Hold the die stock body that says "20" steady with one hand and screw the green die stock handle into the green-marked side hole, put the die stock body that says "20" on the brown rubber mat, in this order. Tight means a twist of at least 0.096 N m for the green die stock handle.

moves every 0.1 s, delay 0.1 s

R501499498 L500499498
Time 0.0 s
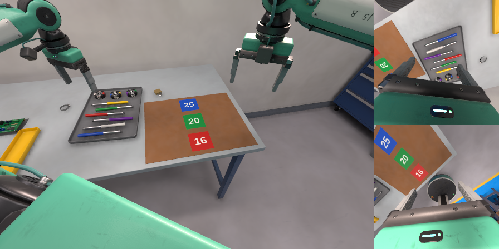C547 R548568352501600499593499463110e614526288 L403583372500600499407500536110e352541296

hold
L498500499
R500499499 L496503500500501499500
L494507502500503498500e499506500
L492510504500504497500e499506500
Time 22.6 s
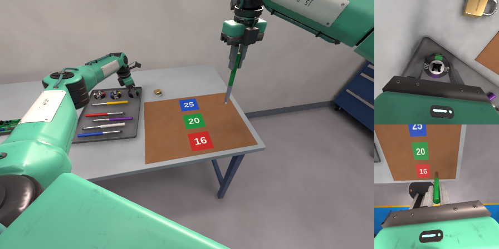C547 R538565372500600500594500533016e594527299 L416646445509599506553500415059e407572350

L516470488499503497500
L521464485497506493500
L530466480496508489500
L540469475495510485500
L547478470494512483500e494501497
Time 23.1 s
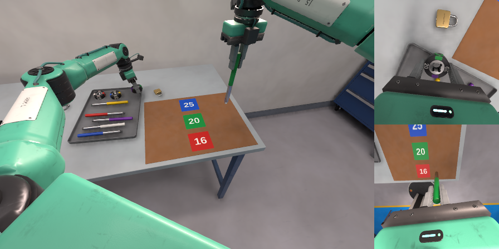C547 R538565372500600500594500533016e594527299 L428633437521598500545491411059e399566347

L549486469494513482500e498505498
L551490468495512482500e499508499
L551491468496511481500e498510498
L551491468497511481500
L550490468497511481500
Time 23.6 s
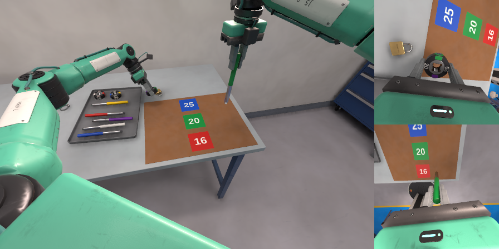C547 R538565372500600500594500533016e594527299 L454627422549586485519473406059e394568344

L552490468497511480500
L551491469498510480500
L551491468499509480500e506516501
L550490469499509480500e508515501
L549489469499509479500
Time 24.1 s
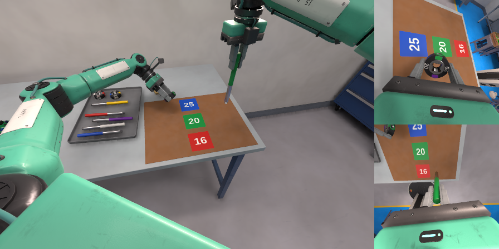C547 R538565372500600500594500533016e594527299 L481624407571565472492468406059e394576342

L549489469500508479500
L549490469500507479500
L549490469500506479500
L548490469500505478500
L548489470501505478500e523537496
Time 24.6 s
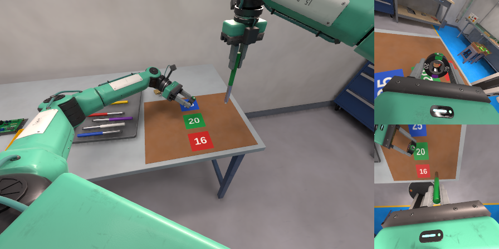C547 R538565372500600500594500533016e594527299 L506620391585535461468476408059e399587342

L548489470501504478500e529546493
L548489470501504478500e534550489
L544490471501503479500e536547487
L542490472501502480500e538544485
L534492478500501484500e534536485
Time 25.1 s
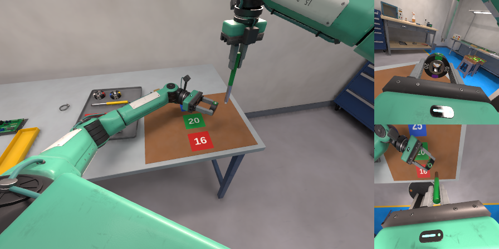C547 R538565372500600500594500533016e593527299 L531615377590502456456492411059e413610338

L526494483500500488500e528526489
L513495491500500493500
hold
hold
hold
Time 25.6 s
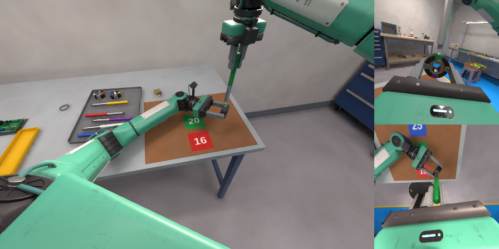C547 R538565372500600500594500533016e593527299 L540614372589489455455499411059e423621333

hold
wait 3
R502502497
R503506496
R503506496
R501503497
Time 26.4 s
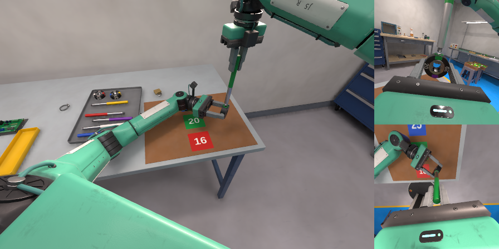C547 R539567372500600500594500533016e594528299 L540614372589489455455499411059e423621333

R500502498
R500502498
R500501498
hold
hold
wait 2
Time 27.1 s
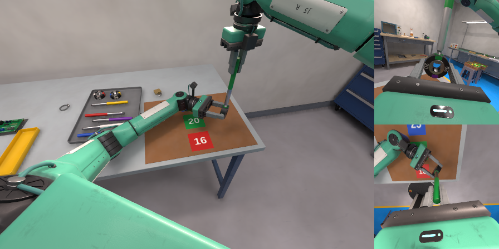C547 R538568372500600500594500533016e595529299 L539614372589489455455499411059e423621333

R501500498500523500500 L501497498
R501500498500546500500
R501500498500557500500
R501499498500558500500
R501500498500557500500
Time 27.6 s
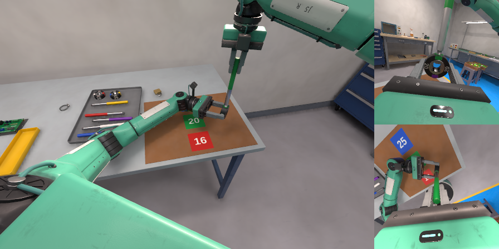C547 R538568372500600500596500472016e595528299 L540614372589489455455499411059e423621333

R501500498500557500500e497493499
R501500498500557499500
R501499497500558499500
R501499497500557499500
R501499498499557499500
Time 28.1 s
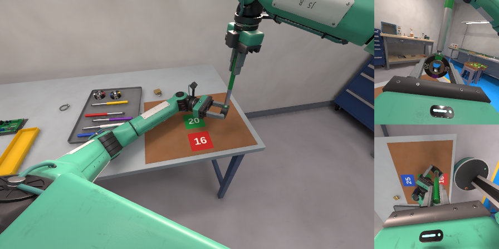C547 R539568372499600500523500403016e595524297 L540614372589489455455499411059e423621333

R501500498499557499500e493492499
R501499497499557499500
R501499497499558499500
R501499497499557500500
R500499497499557500500
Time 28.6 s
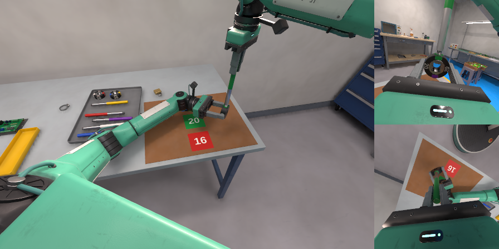C547 R539568372500600501428500431016e594519296 L540614372589489455455499411059e423621333

R500499497499558500500e491490500
R500499497499557500500
R500499497499557500500
R500499498499558500500
R500499498499558501500
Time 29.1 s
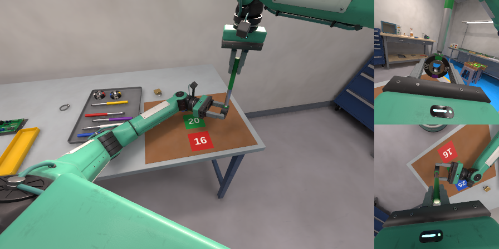C547 R538569371500600501404500527016e592513294 L540614372589489455455499411059e423621333

R501499498499557501500e490490498
R500499498499557500500
R500498498499557500500
R500499498499557500500
R501499498499557500500
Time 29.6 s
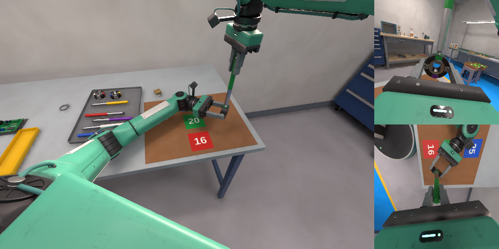C547 R538568372500600500475500597016e587507292 L540614372589489455455499411059e423621333

R501499498499557500500
R501498498499558500500
R501498497499554500500e485490498
R501498497499534500500
R500499497499513500500
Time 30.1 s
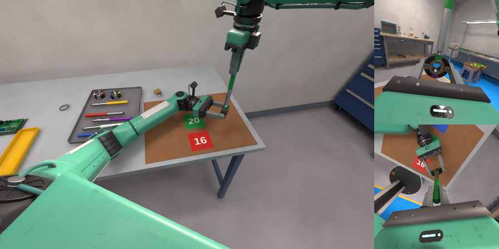C547 R538569372500600500567500574016e582501289 L540614372589490455455499411059e423621333

hold
R501499498499500500500
R501499497499496500510
R501499497499477500500
R501499498500456500500
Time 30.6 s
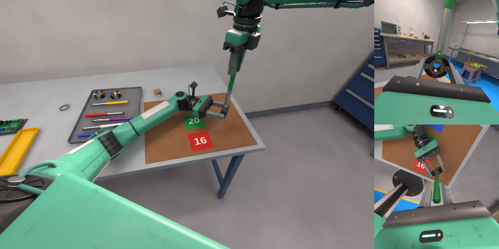C547 R538569372500600500567500574026e581500289 L540614372589489455455499411059e423621333

R501499498500444500500
R501500498500442500500
R501499498500443500500
R501499498501443500500
R500499498501442500500
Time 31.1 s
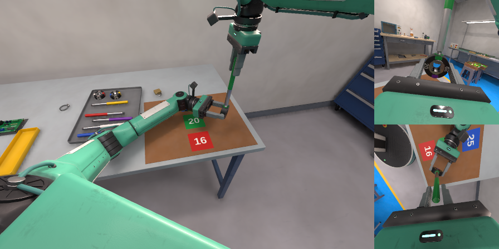C547 R539569372500600499473501596026e587507292 L540614372589489455455499411059e423621333

R500499498500443500500e504513506
R501499498500443500500
R500498498501443500500
R501499498501443500500
R501499498501443500500
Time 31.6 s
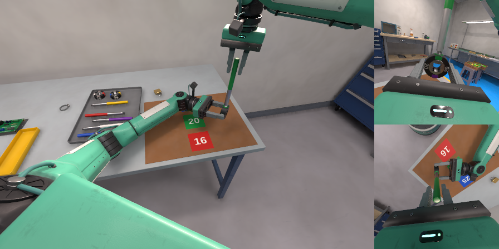C547 R538569372500600500403500526026e591513294 L540614372589489455455499411059e423621333

R500499498500443500500
R500499498500443500500
R500499498500443500500e501510504
R501499498501442500500
R501499497501442500500
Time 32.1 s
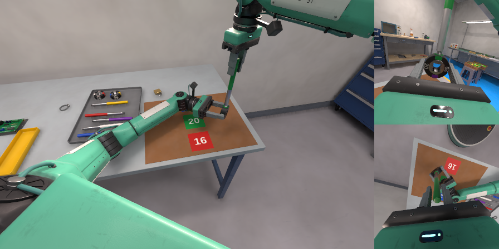C547 R538569372500600500429500430026e593519296 L540614372589489455455499411059e423621333

R501499498500442500500
R501499498500443500500
R500499498500443500500
R501499498500443500500
R500499498500442500500
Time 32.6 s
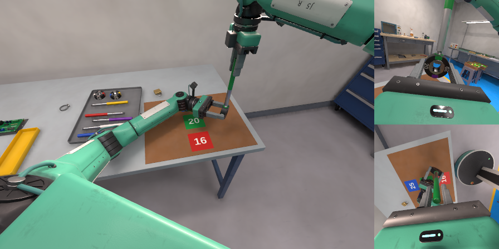C547 R539569371500600500525500403026e595524298 L540614372589489455455499411059e423621333

R500499498501443500500e499507503
R500499498501443500500
R501498498500444500500
R501499498500443500500
R501499498500442500500
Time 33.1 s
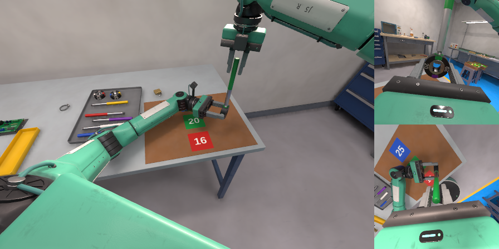C547 R539569372500600500596500472026e595528299 L540614372589489455455499411059e423621333

R501499498501446500500
R500499498501465500500
hold
hold
R500499498500500500500
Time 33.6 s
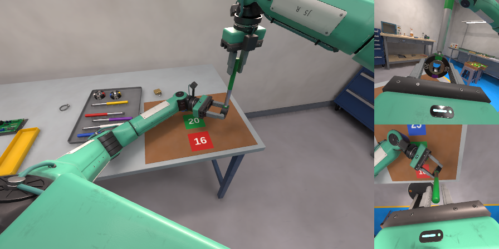C547 R539569372500600500594500534026e596531299 L540614372589489455455499411059e423621333

hold
hold
R501499498500523500474
R501499498500546500500e497493499
R501498498500557500500
R501498498500557500500
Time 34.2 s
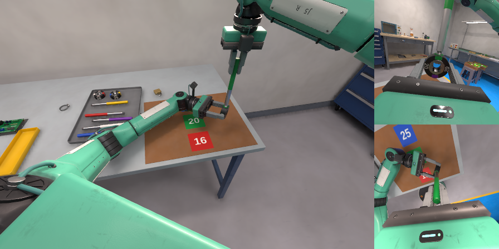C547 R538569372500600500600500493016e595529299 L540614372589489455455499411059e423621333

R501498498500558500500
R501499498500558500500
R501499498500557500500
R500499498500557499500
R500498498499557499500e494491498
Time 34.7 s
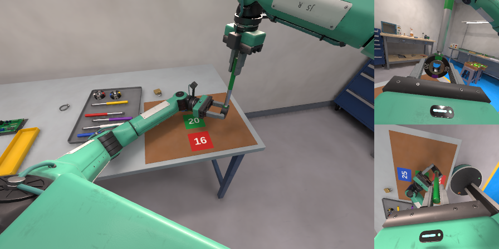C547 R539569372499600500543500410016e595526298 L540614372589489455455499411059e423621333

R501499497499557499500
R501499497499557500500
R501499497499557500500
R501499498499558499500
R500499497499557499500
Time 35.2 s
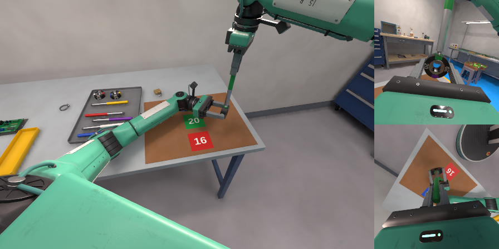C547 R539569372499600501444500417016e595521296 L540614372589489455455499411059e423621333

R500499497499558500500e492490499
R501498497499558500500
R501498497499557500500
R501499498499557500500
R500499498499557500500
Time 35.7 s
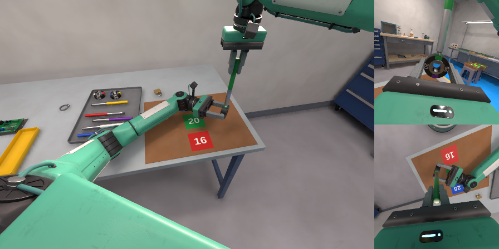C547 R539569372500600501400500506016e592515295 L540614372589489455455499411059e423621333

R500499498499558500500
R500499497499557500500e490490498
R501498497499557501500
R501498497499557500500
R501499498499558500500
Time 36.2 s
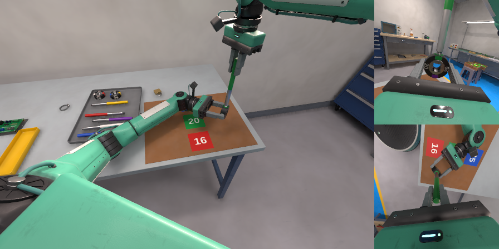C547 R539569372500600500455500589016e589509292 L540614372589489455455499411059e423621333

R500499498499558500500
R500499498499558500500e486490498
R500499497499557500500
R501498497499553500500
R501499497499535500500
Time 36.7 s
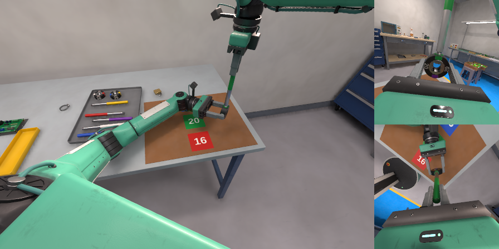C547 R539569372500600500555500584016e584503290 L540614372589489455455499411059e423621333

hold
hold
hold
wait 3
R500499496
hold
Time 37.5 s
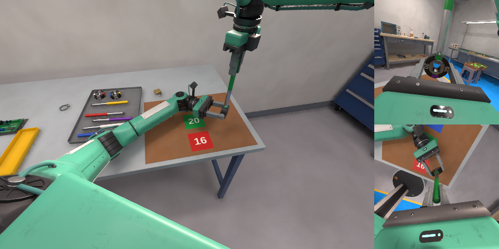C547 R539569372500600501570500571016e582501289 L540614372589489455455499411059e423621333

hold
hold
R501499497499477500510
R501499497499454500500
R501499498499443500500
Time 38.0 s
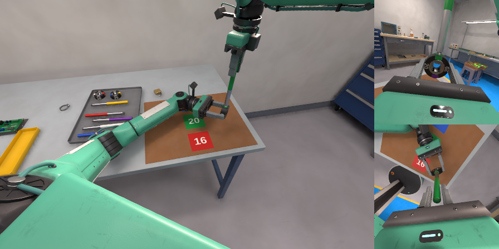C547 R539569371500600501553499585026e583501289 L540614372589489455455499411059e423621333

R501499499499443500500
R500499498500442500500
R500498498501443500500e505512506
R501498498501443500500
R501498498501443500500
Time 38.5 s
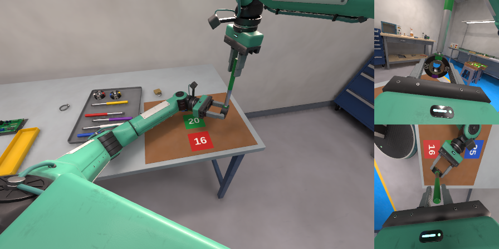C547 R538569371500600500454500589026e588508292 L540614372589489455455499411059e423621333

R501500498500442500500
R501499498500443499500
R500499498501444500500
R500499498501443500500
R501499498500442500500
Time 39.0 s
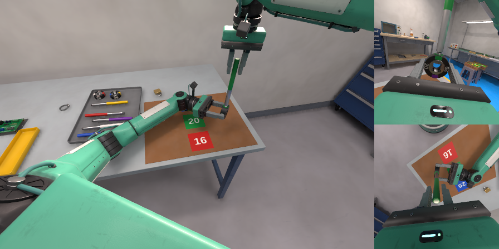C547 R538569371500600500400500506026e592515294 L540614372589489455455499411059e423621333

R501499498500443500500e501511505
R501499498500443500500
R501499498501442500500
R500499498500443500500
R500499498500443500500
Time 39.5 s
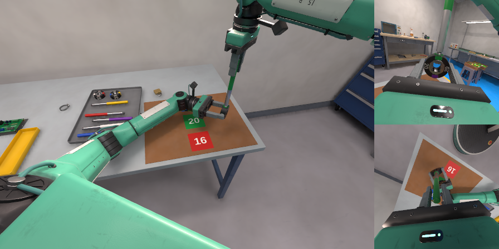C547 R539569371500600500445500416026e594520296 L540614372589489455455499411059e423621333

R500499498500443500500
R501499498500443500500
R501499498500443500500e499507503
R501499498501442500500
R500499498501442500500
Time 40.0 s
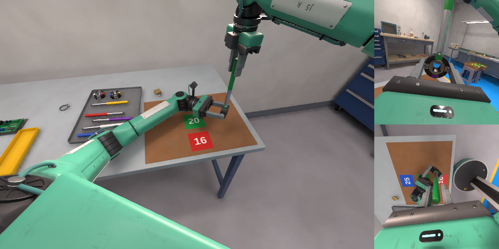C547 R539569371500600500545499411026e595525298 L540614372589489455455499411059e423621333

R500499498500443500500
R500499498500443500500
R500499498500443500500
R501499498500443500500
R501499498500447500500
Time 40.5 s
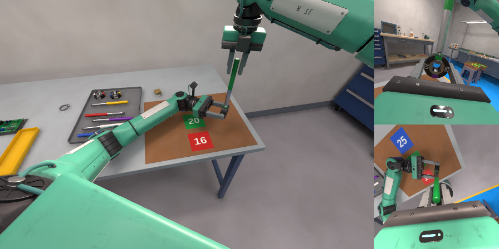C547 R538569371500600500600500493026e596529299 L540614372589489455455499411059e423621333

R500499498500465500500
hold
hold
hold
R501498498501523500474
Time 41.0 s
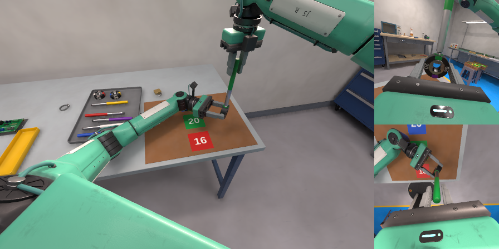C547 R538569371500600499594500534026e596531300 L540614372589489455455499411059e423621333

R501499498500546500500e498492498
R501499498500557500500
R500499498500558500500
R501499498500558500500
R501499498500558500500
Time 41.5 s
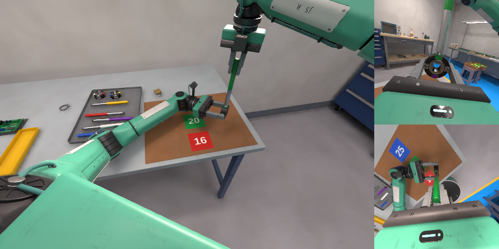C547 R538569371500600500588500452016e595527299 L540614372589489455455499411059e423621333

R501499498500557500500
R501499497499557499500
R501499497499558499500
R501499497499558499500
R501499497499557499500e494491499
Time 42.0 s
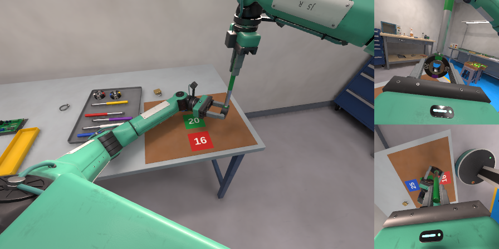C547 R538569371499600501503501400016e595524297 L540614371589489455455499411059e423621333

R501499497499558499500
R501499497499558500500
R501500497498558500500
R501499497498557500500
R500499497498557500500e491490499
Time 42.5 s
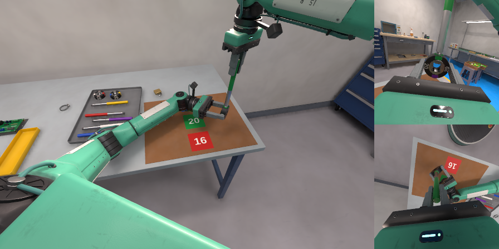C547 R539569372500600501415500447016e594520296 L540614371589490455455499411059e423621333

R500499497498557500500
R500499497499557500500
R500499497499558500500
R501499497499557500500
R500499497499558500500
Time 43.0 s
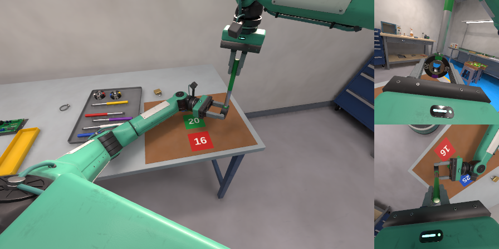C547 R539569371500600501412500547016e592514294 L540614372589489455455500411059e423621333

R500499497499557500500
R500499497499557500500e488490498
R500499497499557500500
R500499497499557500500
R501499497499558500500
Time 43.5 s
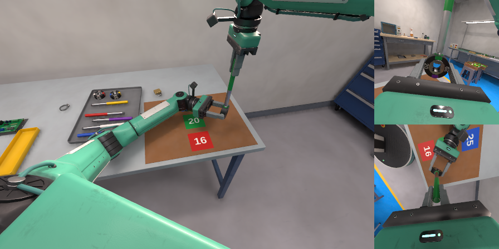C547 R538569371500600501495499600016e588507292 L540614372589489455455500411059e423621333

R501500497499557500500
R501499498499553500500e485491499
R500499498499534500500
hold
R501500497499502500500
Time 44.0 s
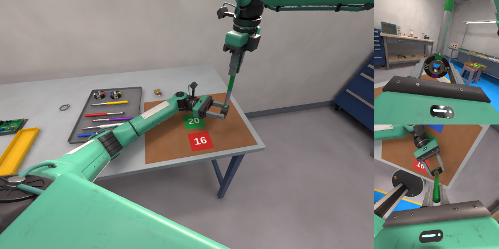C547 R538569372500600501570499571016e583501289 L540614372589489455455499411059e423621333

hold
R501499497499496500510
R500499497499477500500
R500499498499456499500
R501499499500444499500
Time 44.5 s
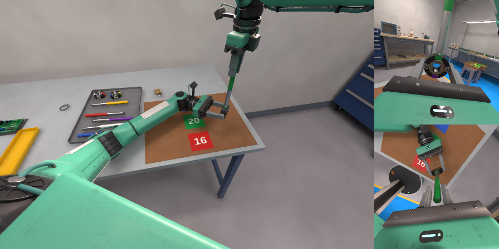C547 R538570371500600500553500585026e584502290 L540614372589489455455499411059e423621333

R502499498500443500500
R501499497500443500500
R501499498500443500500
R501498498500443500500
R501499498500442500500e504513506
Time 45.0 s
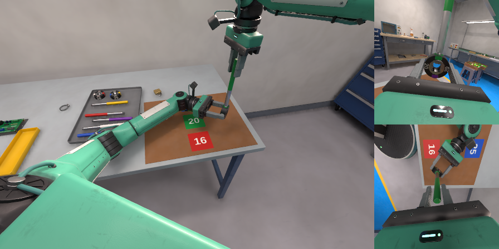C547 R539570371500600500454501589026e589509293 L540614372589489455455499411059e423621333

R500499498501443500500
R500499498501443500500
R500499498500443500500
R501499498500443500500
R501499498500443500500
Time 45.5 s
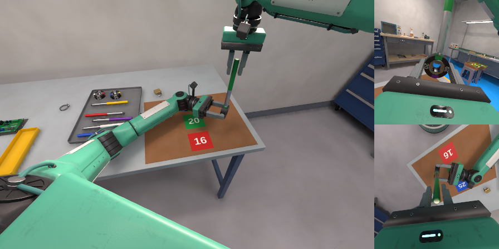C547 R538570371500600499400500505026e592515295 L540614372589489455455499411059e423621333

R501499498501442500500
R501499498501443500500e502510504
R500499498500443500500
R500499498500443500500
R500499498500443500500
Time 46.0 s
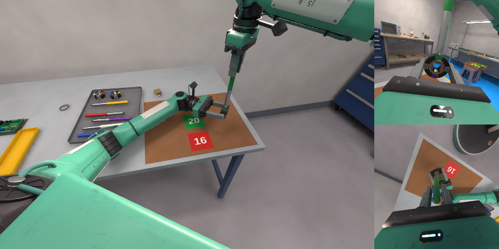C547 R538570371500600500445500416026e594521296 L540614372589489455455499411059e423621333

R501499498500443500500
R501499498500443500500
R500498498500442500500
R500499498501443500500e499506503
R500499498500443500500
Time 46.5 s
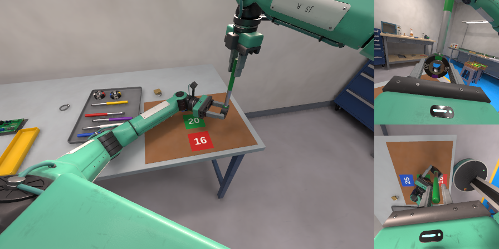C547 R538569371500600500545500411026e595526298 L540614372589489455455499411059e423621333

R501499498500442500500
R501499498500442500500
R501499498500443500500
R500498498501443500500
R500499498501447500500
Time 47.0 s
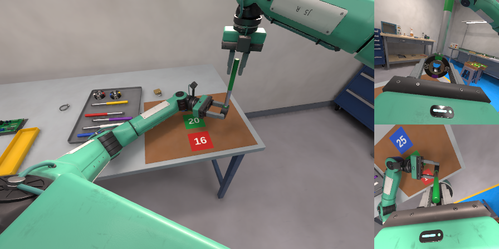C547 R539569371500600499600500494026e596529299 L540614372589489455455499411059e423621333

R501499498500466500500
R501499498500486500500
hold
hold
R500499498500524500474
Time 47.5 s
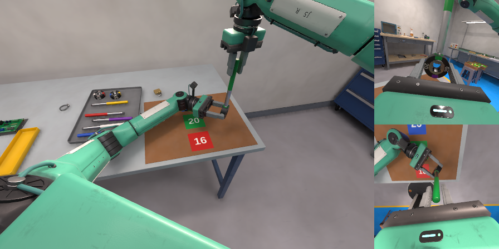C547 R539569371500600500594500534026e596531300 L540614372589489455455499411059e423621333

R500499498500547500500
R500499498500557500500e497492499
R501499498500557500500
R501499498500557500500
R501499498500558500500
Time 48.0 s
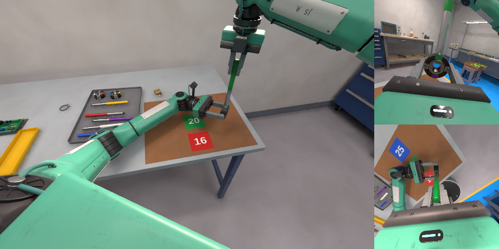C547 R538570371500600500588500453016e596528299 L540614372589489455455499411059e423621333

R501499498500558500500
R501499497499558500500
R501499497499557499500
R501499497499557499500e494491499
R501499497499557499500
